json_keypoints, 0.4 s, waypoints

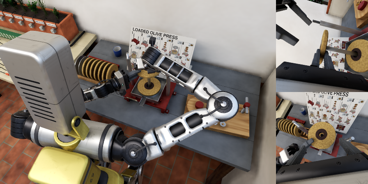R 460 -171 342, 54 20 -82, 35 -94 0, 110. L 478 -106 266, 70 -71 0, 0 0 -100, 14. Base. Camera -142 -334 999, 55 22 -81, 25 -96 -9
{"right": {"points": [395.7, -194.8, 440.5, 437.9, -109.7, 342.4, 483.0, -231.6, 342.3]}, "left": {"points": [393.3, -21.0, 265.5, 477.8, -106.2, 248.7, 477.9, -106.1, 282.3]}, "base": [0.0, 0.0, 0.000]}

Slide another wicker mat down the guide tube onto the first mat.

{"right": {"points": [395.8, -194.8, 440.6, 437.9, -109.7, 342.6, 483.0, -231.6, 342.3]}, "left": {"points": [394.4, -21.7, 197.2, 479.1, -106.0, 181.9, 479.7, -106.6, 201.9]}, "base": [-0.1, 0.1, 0.000]}
